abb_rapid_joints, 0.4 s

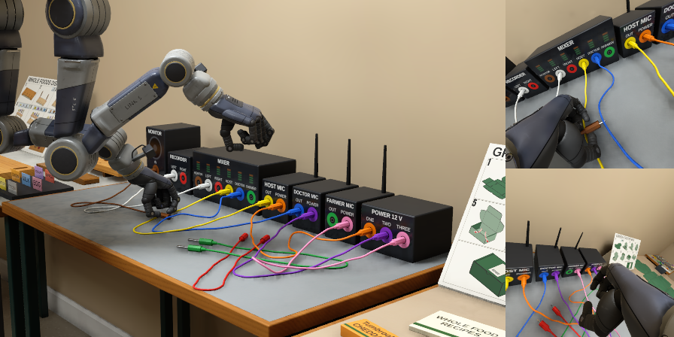R joints 65 -2 -16 127 12 -80 1, 358 -423 211, 24 4 -97, 71 -69 15, 12, tips 17 28 106, 17 66 107, 6 43 74, -10 40 66, -21 39 60. L joints -87 5 27 81 -37 -66 84, 346 -100 3, 4 -21 -98, -98 -19 0, 12, tips 18 -28 107, 18 -66 108, 6 -44 74, -10 -40 66, -21 -39 60. Torso joints 681. Base. Camera -670 -1674 504, 62 76 -20, 77 -64 0
T_ROB_R: MoveAbsJ [64.8,-1.8,-16.2,127.0,12.2,-79.8,1.1], vmax, fine, tool0;
T_ROB_R: g_MoveTo 12.0;
T_ROB_R: Set_thumb [17.3,27.8,105.8];
T_ROB_R: Set_index [17.4,66.3,107.4];
T_ROB_R: Set_middle [6.5,43.3,74.0];
T_ROB_R: Set_ring [-10.1,40.1,66.1];
T_ROB_R: Set_little [-21.1,39.5,59.7];
T_ROB_L: MoveAbsJ [-86.6,5.5,26.7,81.4,-36.6,-65.7,83.9], vmax, fine, tool0;
T_ROB_L: g_MoveTo 12.0;
T_ROB_L: Set_thumb [17.6,-27.8,106.8];
T_ROB_L: Set_index [17.6,-66.1,107.8];
T_ROB_L: Set_middle [6.3,-43.5,74.2];
T_ROB_L: Set_ring [-9.9,-40.0,65.8];
T_ROB_L: Set_little [-21.3,-38.6,59.8];
Set_torso [681.5];
Set_base [0.0,0.0,0.0];

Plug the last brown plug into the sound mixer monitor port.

T_ROB_R: g_MoveTo 12.5;
T_ROB_R: Set_thumb [17.4,27.8,105.8];
T_ROB_R: Set_index [16.9,66.0,107.3];
T_ROB_R: Set_middle [6.4,43.4,74.2];
T_ROB_R: Set_ring [-10.1,40.0,65.5];
T_ROB_R: Set_little [-21.7,39.3,59.1];
T_ROB_L: MoveAbsJ [-86.5,5.5,26.7,80.5,-36.9,-64.8,84.4], vmax, fine, tool0;
T_ROB_L: g_MoveTo 4.3;
T_ROB_L: Set_thumb [17.6,-32.8,106.8];
T_ROB_L: Set_index [18.6,-60.3,107.9];
T_ROB_L: Set_middle [6.3,-43.6,74.3];
T_ROB_L: Set_ring [-9.9,-39.9,65.7];
T_ROB_L: Set_little [-20.8,-38.6,59.5];
